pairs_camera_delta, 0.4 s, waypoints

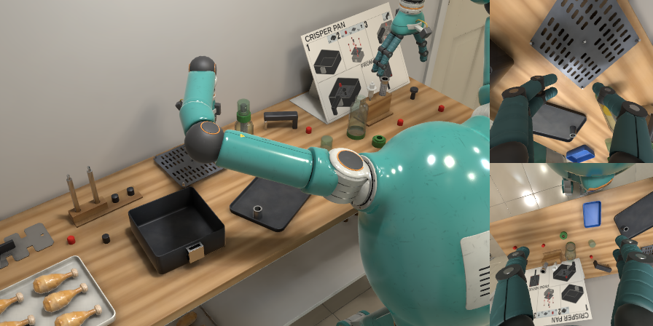R 412 -265 1471, 2 78 63, -90 28 -32, 126, tips 0 -75 146, 12 74 147, -12 74 147. L -105 -60 1601, 2 78 62, 21 -61 76, 54, tips 0 41 146, 12 -29 147, -12 -29 147. Base. Camera 1068, -2 -78 -63

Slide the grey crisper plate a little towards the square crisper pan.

L: position x=-57 y=+4 z=+50 rotation rx=+0.3 ry=-4.7 rz=-3.0 grip=-22 thumb thumb_x=+0 thumb_y=-15 thumb_z=-1 index index_x=+0 index_y=+7 index_z=+0 middle middle_x=+0 middle_y=+7 middle_z=+0
